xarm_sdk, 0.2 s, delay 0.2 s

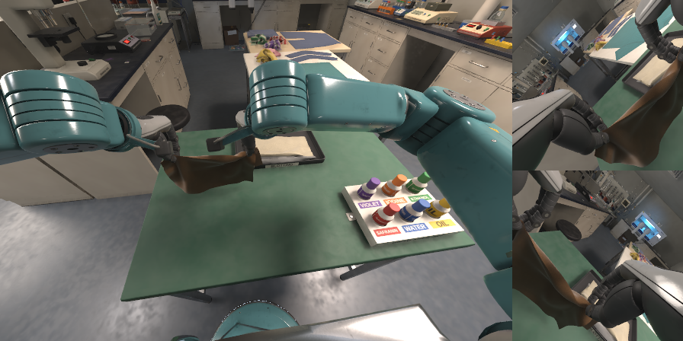R 494 -35 975, 10 1 -100, 99 12 10, 0, tips 15 39 123, 21 54 125, 4 55 124. L 493 145 978, 10 0 -99, -99 9 -10, 0, tips 16 -42 123, 21 -56 125, 4 -53 124. Base. Head -8 50. Camera 185 -11 1263, 64 -9 -77, -14 -99 0
right.set_servo_cartesian([493.9, -34.6, 974.5, 174.4, 0.3, 96.9])
right.set_gripper_position(2)
right.move_thumb(15.5, 39.0, 123.3)
right.move_index(20.8, 53.8, 124.7)
right.move_middle(3.6, 54.5, 124.4)
left.set_servo_cartesian([492.8, 144.8, 977.7, -174.1, 0.7, -95.4])
left.set_gripper_position(0)
left.move_thumb(15.9, -41.8, 123.4)
left.move_index(21.1, -55.5, 125.4)
left.move_middle(4.4, -53.0, 124.3)
base.move(0.0, 0.0, 0.0)
head.move(-8.0, 50.0)

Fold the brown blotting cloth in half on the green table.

right.set_servo_cartesian([506.0, -71.1, 986.6, 173.6, 0.5, 96.2])
right.set_gripper_position(0)
right.move_thumb(16.3, 45.0, 121.1)
right.move_index(20.1, 48.7, 122.7)
right.move_middle(3.8, 52.0, 123.3)
left.set_servo_cartesian([506.8, 109.4, 989.7, -173.1, 0.7, -96.1])
left.set_gripper_position(3)
left.move_thumb(15.7, -49.6, 120.4)
left.move_index(20.5, -47.6, 122.5)
left.move_middle(4.5, -51.4, 123.4)
base.move(-0.1, -0.2, 0.0)
head.move(-8.1, 50.0)
